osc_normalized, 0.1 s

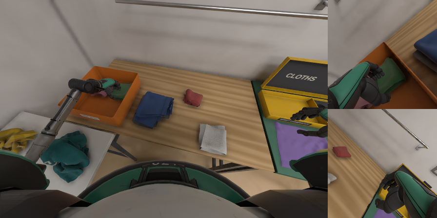R 265 -506 198, 25 0 -97, 97 -1 25, 35, tips 15 22 124, 21 72 126, 4 72 125, -12 72 122, -28 74 109. L 529 286 74, 12 -2 -99, -96 26 -12, 50, tips 15 -14 124, 21 -79 125, 4 -80 125, -13 -80 122, -28 -81 110. Base. Head 0 54. Camera 93 0 572, 54 0 -84, 0 -100 0

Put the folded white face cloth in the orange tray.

[0.000, 0.000, 0.000, 0.000, 0.000, 0.000, 0.27, 0.000, 0.000, 0.000, 0.000, 0.000, 0.000, 0.000, 0.000, 0.000, 0.000, 0.000, 0.000, 0.000, 0.000, 0.000, -0.003, -0.002, 0.068, 0.002, -0.016, 0.001, -0.05, 0.000, 0.000, 0.000, 0.000, 0.000, 0.000, 0.000, 0.000, 0.000, 0.000, 0.000, 0.000, 0.000, 0.000, 0.000, 0.000, 0.000, 0.000, 0.000, 0.000]
